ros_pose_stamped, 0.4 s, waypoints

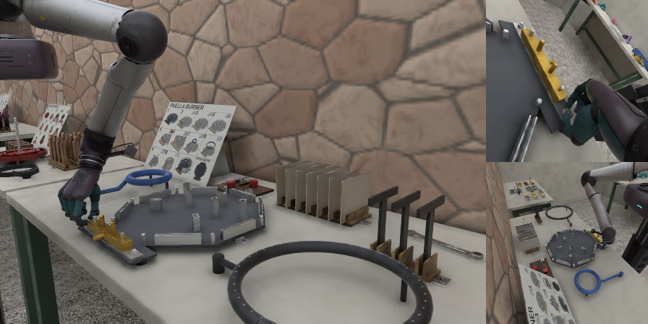R 182 -50 842, 0 0 -100, -62 -79 0, 2, tips 17 34 106, 18 57 108, 7 43 69, -10 40 61, -21 40 55. Base. Camera 157 -1024 1189, 41 89 -22, 91 -42 -2
pose: {position: {x: 0.1817, y: -0.0499, z: 0.8416}, orientation: {x: -0.945, y: 0.326, z: 0.001, w: 0.000}}
gripper: {position: 0.0016}
thumb: {thumb_x: 0.0169, thumb_y: 0.0337, thumb_z: 0.1063}
index: {index_x: 0.0184, index_y: 0.0572, index_z: 0.1079}
middle: {middle_x: 0.0065, middle_y: 0.0433, middle_z: 0.0685}
ring: {ring_x: -0.0098, ring_y: 0.0401, ring_z: 0.0611}
little: {little_x: -0.0207, little_y: 0.0396, little_z: 0.0553}
base: {forward: 0.0000, left: 0.0000, turn_left: 0.000}

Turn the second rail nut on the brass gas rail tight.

pose: {position: {x: 0.1827, y: -0.0484, z: 0.8415}, orientation: {x: -0.625, y: 0.781, z: 0.000, w: 0.000}}
gripper: {position: 0.0000}
thumb: {thumb_x: 0.0198, thumb_y: 0.0516, thumb_z: 0.0954}
index: {index_x: 0.0224, index_y: 0.0401, index_z: 0.0961}
middle: {middle_x: 0.0065, middle_y: 0.0433, middle_z: 0.0646}
ring: {ring_x: -0.0098, ring_y: 0.0406, ring_z: 0.0577}
little: {little_x: -0.0212, little_y: 0.0407, little_z: 0.0519}
base: {forward: -0.0001, left: 0.0000, turn_left: 0.000}
